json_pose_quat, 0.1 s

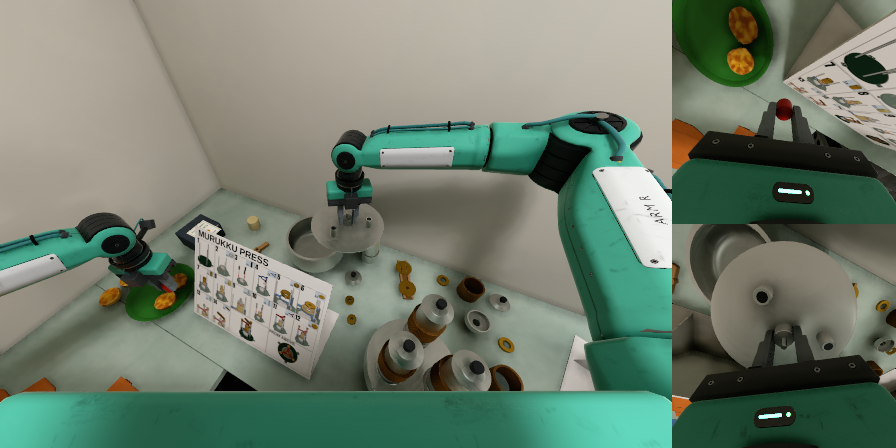R 580 -32 263, -1 -1 -100, 12 -99 0, 27. L 420 449 174, 0 0 -100, -3 -100 1, 23. Base. Head 0 47. Camera 136 2 721, 68 0 -73, 0 -100 0
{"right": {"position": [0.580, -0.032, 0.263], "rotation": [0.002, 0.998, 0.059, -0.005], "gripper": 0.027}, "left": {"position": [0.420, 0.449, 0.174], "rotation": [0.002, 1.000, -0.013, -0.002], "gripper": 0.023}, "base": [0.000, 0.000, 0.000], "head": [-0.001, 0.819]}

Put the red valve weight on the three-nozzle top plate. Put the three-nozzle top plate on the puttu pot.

{"right": {"position": [0.599, 0.010, 0.239], "rotation": [0.003, 0.997, 0.076, -0.001], "gripper": 0.000}, "left": {"gripper": 0.000}}
